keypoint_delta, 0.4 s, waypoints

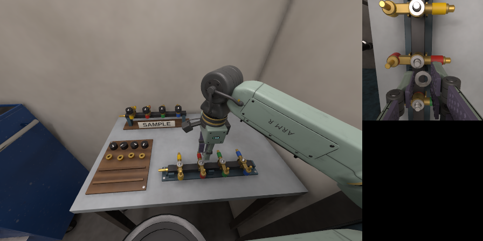R 85 353 251, -1 100 0, -7 0 100, 20. Base. Camera 467, 0 64 77, 100 0 0

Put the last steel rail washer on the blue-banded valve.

R600499502501500505501500496 B499500500
